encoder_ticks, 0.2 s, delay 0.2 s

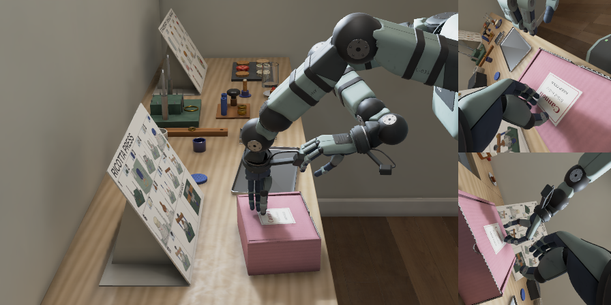R joints 80 14 62 129 -2 111 -87, 415 -2 1016, 57 -21 -79, 81 31 50, 30, tips 12 18 104, 18 61 105, 3 60 105, -10 61 102. L joints 114 -1 15 80 -11 -30 -76, 525 62 953, -1 25 -97, -3 97 25, 29, tips 12 -21 104, 17 -65 106, 3 -59 106, -11 -58 103. Torso joints 841. Base. Camera 551 1380 1638, 3 -92 -39, -100 -3 -2
2956,2206,2749,3513,2021,3316,1062,30,12,18,104,18,61,105,3,60,105,-10,61,102,3343,2032,2214,2959,1922,1705,1187,29,12,-21,104,17,-65,106,3,-59,106,-11,-58,103,841,0,0,2048

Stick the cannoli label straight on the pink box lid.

2955,2205,2749,3511,2021,3314,1062,30,13,18,104,18,61,105,3,60,105,-10,61,102,3338,2020,2228,2992,1944,1766,1233,25,12,-21,104,17,-58,105,3,-58,105,-11,-58,103,841,0,0,2048
